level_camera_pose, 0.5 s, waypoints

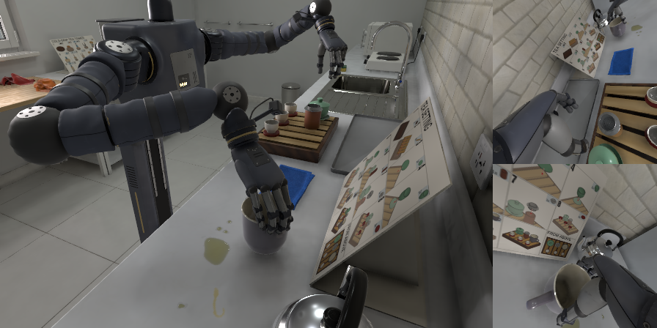R 40 361 467, 0 100 0, 58 0 -81, 90, tips 15 -8 124, 21 98 125, 4 97 125, -13 92 122, -27 87 110. L 279 222 1069, 0 100 0, -35 0 94, 62, tips 15 -8 124, 24 -85 126, 6 -85 125, -10 -40 66, -21 -39 59. Base. Camera 1364, 0 48 88, 100 0 0
R510590367500600500558500419090t500500500i500500500m500500500r500500500l500500500 L570556517500600500465500594062t500500500i500500500m500500500r500500500l500500500 B500500500

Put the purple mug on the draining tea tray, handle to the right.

R519586394500600500596500473075t501534503i499480502m501487499r501497500l499503498
